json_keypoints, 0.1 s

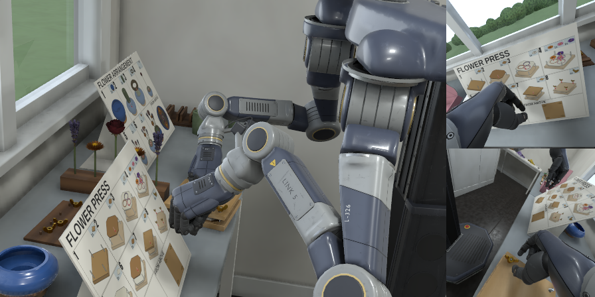R 303 -213 70, -14 2 -99, 19 98 0, 11, tips 15 28 124, 15 66 126, 6 42 73, -10 41 65, -22 39 59. L 360 113 176, 4 -25 -97, -98 -17 0, 0, tips 14 -38 125, 16 -55 126, 6 -43 74, -10 -40 66, -22 -39 60. Base. Camera 355 1092 730, -4 -93 -37, -100 1 9
{"right": {"points": [319.4, -215.7, 189.3, 299.6, -227.9, 70.5, 305.5, -197.6, 70.4], "thumb": [15.1, 28.2, 124.2], "index": [15.3, 65.9, 125.8], "middle": [6.4, 42.4, 72.8], "ring": [-10.3, 41.1, 64.5], "little": [-21.5, 39.0, 59.2]}, "left": {"points": [354.3, 143.6, 292.0, 349.7, 111.4, 176.0, 369.4, 114.8, 176.0], "thumb": [14.5, -38.0, 124.8], "index": [16.1, -55.3, 125.7], "middle": [6.1, -43.2, 74.0], "ring": [-10.0, -40.1, 65.9], "little": [-21.7, -39.2, 59.7]}, "base": [0.0, 0.0, 0.000]}

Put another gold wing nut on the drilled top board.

{"right": {"points": [319.3, -216.3, 197.9, 299.5, -227.8, 79.1, 305.6, -197.6, 79.1], "thumb": [15.0, 27.5, 124.2], "index": [14.4, 65.5, 125.7], "middle": [6.3, 43.0, 73.7], "ring": [-10.3, 41.0, 65.4], "little": [-21.6, 39.0, 59.4]}, "left": {"points": [354.4, 143.6, 291.9, 349.8, 111.4, 176.0, 369.5, 114.9, 175.9], "thumb": [14.6, -37.7, 124.7], "index": [15.4, -55.4, 125.7], "middle": [6.1, -43.1, 74.0], "little": [-21.4, -39.2, 59.8]}, "base": [0.0, -0.1, 0.000]}
